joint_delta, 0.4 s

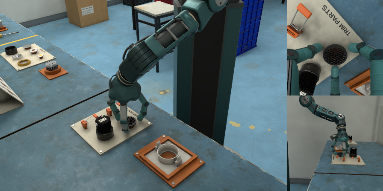R joints 57 7 64 -43 -63 -91, 208 -314 27, 0 0 -100, 62 79 0, 62, tips 0 -39 153, 34 19 153, -34 20 153. Torso joints 837. Base. Camera 889 -272 555, -84 1 -54, 5 100 -5

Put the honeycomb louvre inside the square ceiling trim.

R500500501500499500486t500509500i494496500m507496500
